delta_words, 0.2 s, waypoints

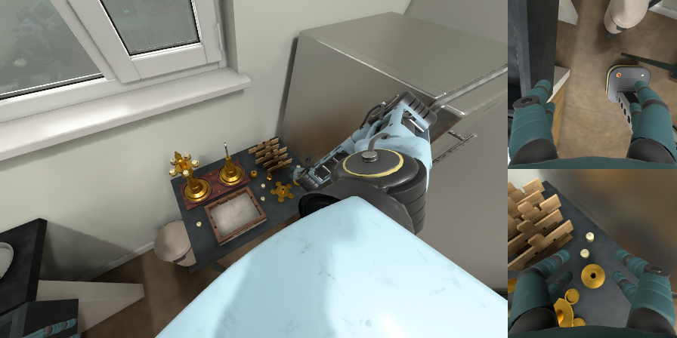R 230 687 458, 16 74 65, 97 0 -24, 60, tips 18 -38 131, 19 38 131, -19 38 131, -19 -38 131. L -483 555 -130, 0 100 0, 73 0 68, 112, tips 19 66 131, 19 -66 131, -19 -66 131, -19 66 131. Base. Head -43 55. Camera 765, 0 82 57, 100 0 0

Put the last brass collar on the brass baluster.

R right 3 down 2 away 2 tipaway 0 open 1t500499500i500500500m500500500r500500500 L right 0 tipaway 0 B500500500
